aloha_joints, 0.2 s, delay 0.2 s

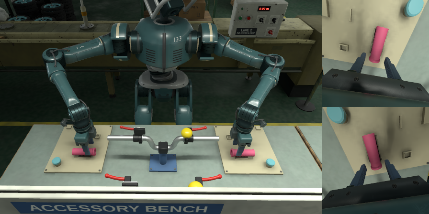R joints 91 59 -109 95 -91 72 -54, 469 -334 862, 0 0 -100, -100 1 0, 54. L joints 80 59 -94 95 -97 79 -53, 471 325 863, 0 1 -100, 100 0 0, 54. Torso joints 391. Base. Camera 1116 -10 1654, -76 0 -65, 0 100 0
[1.398, 1.023, -1.638, 1.658, -1.693, 1.371, -0.922, 0.49, 1.589, 1.030, -1.901, 1.656, -1.590, 1.258, -0.936, 0.49, 0.391, 0.000, 0.000, 0.000]

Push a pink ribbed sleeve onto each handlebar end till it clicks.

[1.340, 1.006, -1.652, 1.620, -1.719, 1.303, -0.933, 0.49, 1.527, 1.006, -1.912, 1.621, -1.618, 1.194, -0.946, 0.49, 0.391, 0.000, 0.000, 0.000]
